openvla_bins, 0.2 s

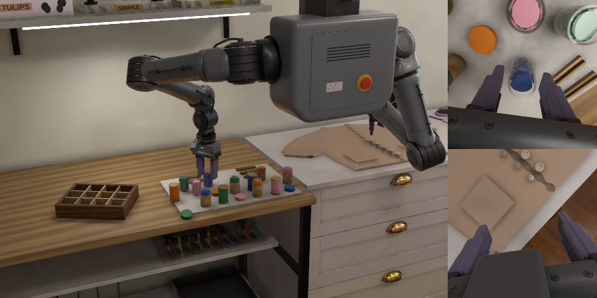R 619 -66 2056, 17 66 73, 95 8 -29, 94. L -58 89 1935, 2 94 35, -80 -19 57, 50. Camera 812, -2 -94 -35

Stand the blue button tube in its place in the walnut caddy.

128 128 128 128 128 128 255 128 128 128 128 128 127 135
